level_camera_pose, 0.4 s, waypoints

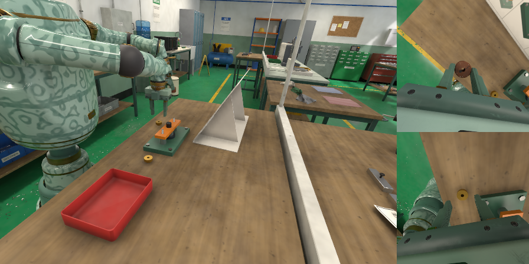R -167 362 885, 0 100 -1, 98 0 -20, 51. L -127 281 1075, 33 94 9, 28 0 -96, 35. Base. Camera 425, 3 46 89, 100 -6 0
R458591471500600499598500480051 L468570519533594509528500404035 B500500500

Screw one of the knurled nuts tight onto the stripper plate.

R458596471500600499598500480042 L468570519533594510528500404025
